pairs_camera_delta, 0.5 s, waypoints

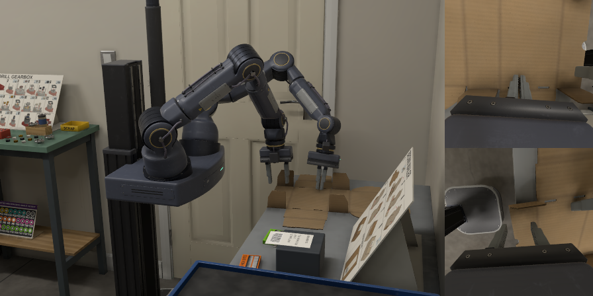R 203 115 1914, 11 96 25, 95 -3 -30, 50. L 350 138 1907, -15 99 0, -95 -14 27, 3. Base. Camera 684, -3 -96 -28

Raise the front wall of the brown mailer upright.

R: position x=+4 y=+33 z=+1 rotation rx=-0.8 ry=-2.1 rz=-2.4 | L: position x=+1 y=+12 z=+4 rotation rx=+0.4 ry=-0.1 rz=+0.7 grip=+3
